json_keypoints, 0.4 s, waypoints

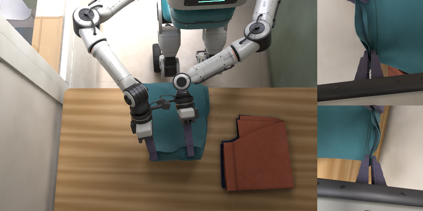R 701 -252 176, 67 16 -73, 74 0 68, 7. L 700 -119 174, 93 8 -37, -37 -1 -93, 5. Base. Camera 782 -240 1193, -25 2 -97, 6 100 0
{"right": {"points": [621.3, -271.0, 263.6, 691.4, -251.6, 167.2, 711.4, -251.6, 185.5]}, "left": {"points": [588.2, -128.1, 218.2, 694.9, -119.0, 162.5, 704.2, -118.9, 186.2]}, "base": [0.0, 0.0, 0.000]}

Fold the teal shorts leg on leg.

{"right": {"points": [622.7, -271.0, 311.5, 700.5, -251.9, 221.1, 719.4, -251.9, 241.7]}, "left": {"points": [593.4, -127.4, 262.7, 704.9, -118.4, 217.9, 711.6, -118.3, 241.0]}, "base": [-0.2, 0.0, 0.000]}
